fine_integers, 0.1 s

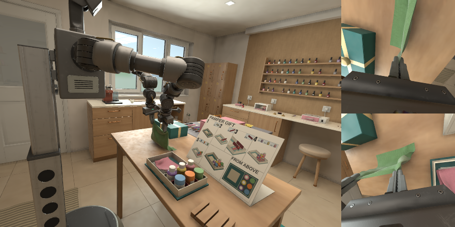R 482 -184 150, 21 30 -93, 2 -95 -31, 2. L 486 -23 151, 21 6 -98, -98 2 -21, 2. Base. Camera -50 -936 466, 59 78 -22, 80 -59 8
48168,-18422,15035,-28116,224,-3085,193,48626,-2285,15133,-20626,20996,-1492,178,0,0,0

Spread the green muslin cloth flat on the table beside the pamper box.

46440,-18420,13461,-28151,231,-3084,45,46865,-2224,13531,-20621,21002,-1482,104,0,0,1
